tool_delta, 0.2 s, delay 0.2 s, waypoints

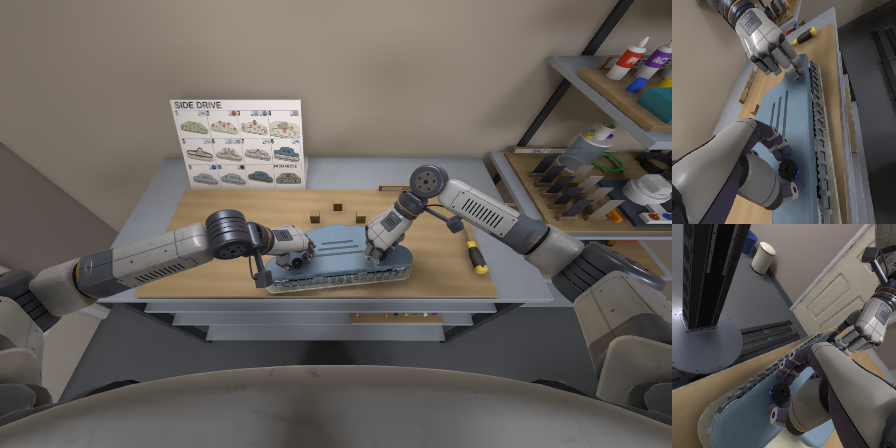R 121 569 308, 1 100 0, -84 0 -54, 35, tips 15 22 124, 24 71 125, 6 71 125, -10 40 66, -21 39 60. L -98 569 287, 0 100 0, -85 0 -53, 34, tips 15 -22 125, 24 -72 125, 7 -71 125, -9 -40 66, -21 -39 60. Base. Head 0 54. Camera 675, 0 81 58, 100 0 0

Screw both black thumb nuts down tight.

R499499500500500500496t500503500i500496500m500496500r500500500l500500500 L500500500500500500495t500496500i500503500m500504500r500500499l500500500 B500501500 E499500
